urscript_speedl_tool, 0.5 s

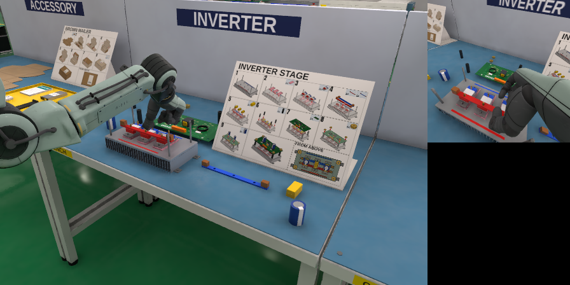R -176 410 893, -40 90 17, 49 6 87, 14, tips 22 32 129, 23 77 131, 8 53 82, -13 49 74. Base. Camera 517, 0 46 89, 100 0 0

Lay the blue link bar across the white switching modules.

speedl(in_tool([-0.198, 0.008, -0.140, -0.07, -0.06, 0.02]), a=5)
rq_move(228)
set_thumb([0.000, 0.006, 0.000])
set_index([0.000, 0.000, 0.000])
set_middle([0.000, -0.003, 0.010])
set_ring([0.000, -0.003, 0.008])
set_base([0.000, 0.000, 0.000])
